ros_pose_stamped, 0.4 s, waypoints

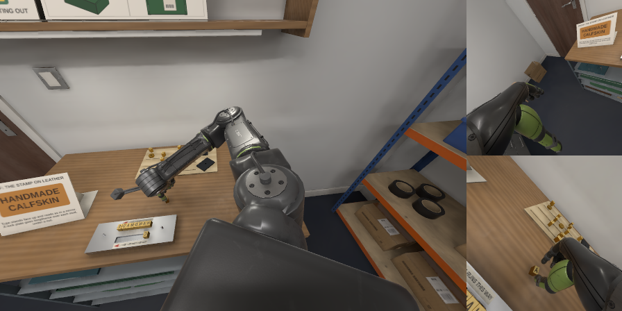R 437 -324 50, 0 0 -100, 67 -74 0, 14, tips 16 26 125, 15 67 126, 6 43 74, -10 40 66, -21 39 60. L 350 352 384, 0 0 -100, -100 0 0, 96, tips 15 12 123, 21 -106 124, 4 -106 125, -13 -107 122, -28 -104 102. Base. Head -70 42. Camera 50 -78 597, 25 -70 -67, -94 -34 0
right_pose: {position: {x: 0.4370, y: -0.3244, z: 0.0504}, orientation: {x: -0.932, y: -0.361, z: 0.002, w: 0.001}}
right_gripper: {position: 0.0142}
right_thumb: {thumb_x: 0.0157, thumb_y: 0.0260, thumb_z: 0.1247}
right_index: {index_x: 0.0153, index_y: 0.0672, index_z: 0.1260}
right_middle: {middle_x: 0.0065, middle_y: 0.0432, middle_z: 0.0738}
right_ring: {ring_x: -0.0098, ring_y: 0.0402, ring_z: 0.0659}
right_little: {little_x: -0.0212, little_y: 0.0388, little_z: 0.0596}
left_pose: {position: {x: 0.3502, y: 0.3518, z: 0.3843}, orientation: {x: 0.707, y: -0.707, z: 0.000, w: 0.001}}
left_gripper: {position: 0.0960}
left_thumb: {thumb_x: 0.0151, thumb_y: 0.0120, thumb_z: 0.1231}
left_index: {index_x: 0.0211, index_y: -0.1057, index_z: 0.1242}
left_middle: {middle_x: 0.0040, middle_y: -0.1062, middle_z: 0.1253}
left_ring: {ring_x: -0.0125, ring_y: -0.1069, ring_z: 0.1215}
left_little: {little_x: -0.0281, little_y: -0.1044, little_z: 0.1022}
base: {forward: 0.0000, left: 0.0000, turn_left: 0.000}
head: {pan: -1.222, tilt: 0.738}

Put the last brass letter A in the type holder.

right_pose: {position: {x: 0.4382, y: -0.3218, z: 0.0264}, orientation: {x: -0.929, y: -0.370, z: 0.002, w: 0.001}}
right_gripper: {position: 0.0017}
right_thumb: {thumb_x: 0.0150, thumb_y: 0.0338, thumb_z: 0.1247}
right_index: {index_x: 0.0163, index_y: 0.0557, index_z: 0.1261}
right_middle: {middle_x: 0.0064, middle_y: 0.0433, middle_z: 0.0740}
right_ring: {ring_x: -0.0099, ring_y: 0.0400, ring_z: 0.0654}
right_little: {little_x: -0.0209, little_y: 0.0388, little_z: 0.0597}
left_pose: {position: {x: 0.3506, y: 0.3515, z: 0.3843}, orientation: {x: 0.707, y: -0.707, z: 0.000, w: 0.001}}
base: {forward: -0.0005, left: -0.0001, turn_left: 0.000}
